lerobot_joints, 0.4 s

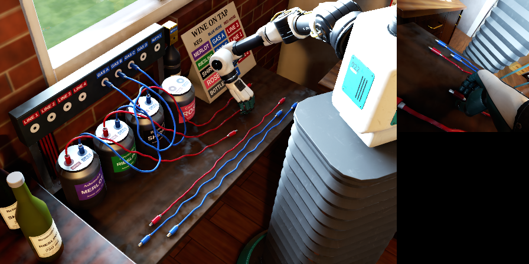R joints -24 56 49 -92 87 17, 70 -523 15, -8 -4 -100, -45 89 0, 22, tips 15 28 124, 21 65 125, 4 65 125, -12 66 122, -28 68 110. Torso joints 452. Base. Camera 710 596 1187, -26 -65 -72, -93 36 1
{"j1.pos": -24.5, "j2.pos": 56.1, "j3.pos": 49.4, "j4.pos": -92.1, "j5.pos": 86.6, "j6.pos": 17.2, "grip.pos": 23, "thumb_x.pos": 15.1, "thumb_y.pos": 27.9, "thumb_z.pos": 124.0, "index_x.pos": 20.7, "index_y.pos": 65.2, "index_z.pos": 125.1, "middle_x.pos": 4.5, "middle_y.pos": 64.6, "middle_z.pos": 124.8, "ring_x.pos": -12.4, "ring_y.pos": 66.4, "ring_z.pos": 121.7, "little_x.pos": -27.9, "little_y.pos": 68.1, "little_z.pos": 109.7, "t1.pos": 451.7, "forward.pos": 0.0, "left.pos": 0.0, "turn_left.pos": 0.0}

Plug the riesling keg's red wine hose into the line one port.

{"j1.pos": -23.6, "j2.pos": 55.5, "j3.pos": 48.4, "j4.pos": -93.1, "j5.pos": 86.5, "j6.pos": 16.9, "grip.pos": 14, "thumb_x.pos": 15.2, "thumb_y.pos": 31.9, "thumb_z.pos": 124.0, "index_x.pos": 20.6, "index_y.pos": 61.2, "index_z.pos": 125.1, "middle_x.pos": 4.5, "middle_y.pos": 60.6, "middle_z.pos": 124.7, "ring_x.pos": -12.4, "ring_y.pos": 61.4, "ring_z.pos": 121.7, "little_x.pos": -27.9, "little_y.pos": 62.1, "little_z.pos": 109.7, "t1.pos": 451.5, "forward.pos": 0.0, "left.pos": 0.0, "turn_left.pos": 0.0}
